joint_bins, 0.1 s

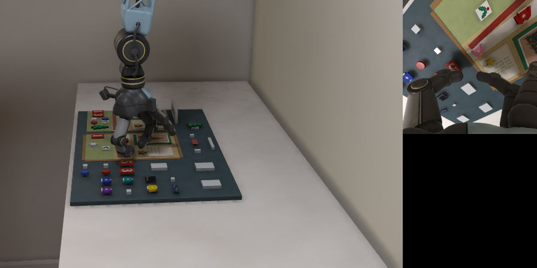R joints -4 74 4 114 7 -11 -45, 534 75 898, 4 4 -100, 73 68 6, 26, tips 0 -26 158, 30 124 157, 0 24 160, -30 124 157. Torso joints 904. Camera 249 -1532 1542, 26 90 -34, 96 -27 3

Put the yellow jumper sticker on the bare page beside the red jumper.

136 128 129 129 130 126 132 44 128 128 128 128 128 128 128 128 128 128 128 128 128
